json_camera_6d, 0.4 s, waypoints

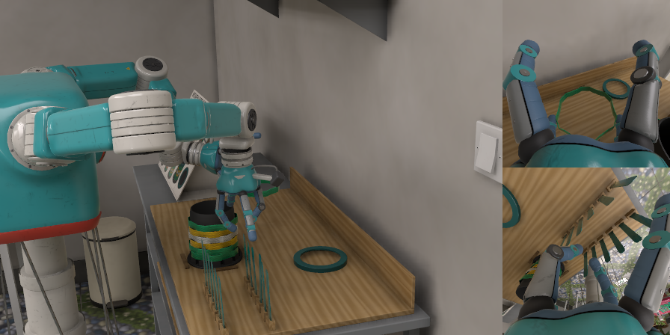R -20 113 1316, 5 95 29, -97 12 -22, 17, tips 0 -16 123, 96 0 108, 0 15 123, -97 0 108. L -1 -11 1664, 96 17 -21, -11 -45 -88, 126, tips 0 79 119, 79 0 118, 0 -84 116, -84 0 116. Base. Camera 1492, -4 -96 -29
{"right": {"position": [-0.020, 0.113, 1.316], "rotation": [0.245, 0.274, -0.930, -0.968, 0.119, -0.220], "gripper": 0.017, "thumb": [0.000, -0.016, 0.123], "index": [0.096, 0.000, 0.108], "middle": [0.000, 0.015, 0.123], "ring": [-0.097, 0.000, 0.108]}, "left": {"position": [-0.001, -0.011, 1.664], "rotation": [0.245, -0.874, 0.419, -0.112, -0.455, -0.884], "gripper": 0.126, "thumb": [0.000, 0.079, 0.119], "index": [0.079, 0.000, 0.118], "middle": [0.000, -0.084, 0.116], "ring": [-0.084, 0.000, 0.116]}, "base": [0.000, 0.000, 0.000]}

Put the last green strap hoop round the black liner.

{"right": {"position": [-0.020, 0.113, 1.316], "rotation": [0.245, 0.274, -0.930, -0.968, 0.120, -0.220], "gripper": 0.017, "thumb": [0.000, -0.016, 0.123], "index": [0.096, 0.000, 0.109], "middle": [0.000, 0.015, 0.124], "ring": [-0.097, 0.000, 0.108]}, "left": {"position": [-0.052, -0.026, 1.584], "rotation": [0.299, -0.868, 0.397, -0.178, -0.459, -0.870], "gripper": 0.126, "thumb": [0.000, 0.080, 0.119], "index": [0.079, 0.000, 0.119], "middle": [0.000, -0.079, 0.118], "ring": [-0.080, 0.000, 0.118]}, "base": [0.000, 0.000, 0.000]}
